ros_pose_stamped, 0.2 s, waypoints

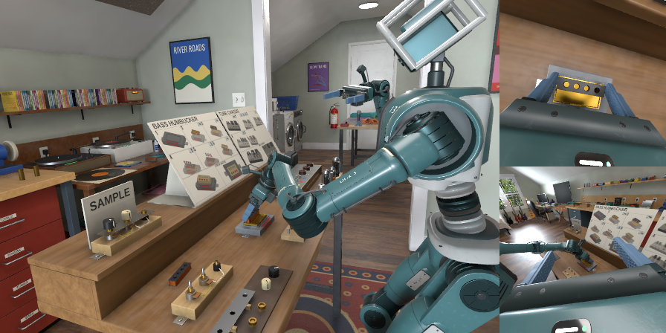R 314 -231 414, 64 75 -13, 76 -63 13, 110. L 556 41 53, 53 -4 -85, 0 -100 5, 87. Base. Camera 127 990 458, 40 -89 -23, -92 -40 -5
right_pose: {position: {x: 0.3141, y: -0.2309, z: 0.4138}, orientation: {x: -0.661, y: -0.358, z: -0.616, w: 0.236}}
right_gripper: {position: 0.1100}
left_pose: {position: {x: 0.5558, y: 0.0408, z: 0.0534}, orientation: {x: 0.961, y: 0.008, z: 0.275, w: 0.022}}
left_gripper: {position: 0.0869}
base: {forward: 0.0000, left: 0.0000, turn_left: 0.000}

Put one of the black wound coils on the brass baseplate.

right_pose: {position: {x: 0.3140, y: -0.2309, z: 0.4138}, orientation: {x: -0.661, y: -0.358, z: -0.616, w: 0.236}}
left_pose: {position: {x: 0.5568, y: 0.0407, z: 0.0514}, orientation: {x: 0.961, y: 0.008, z: 0.275, w: 0.022}}
left_gripper: {position: 0.0774}
base: {forward: -0.0001, left: -0.0001, turn_left: 0.000}
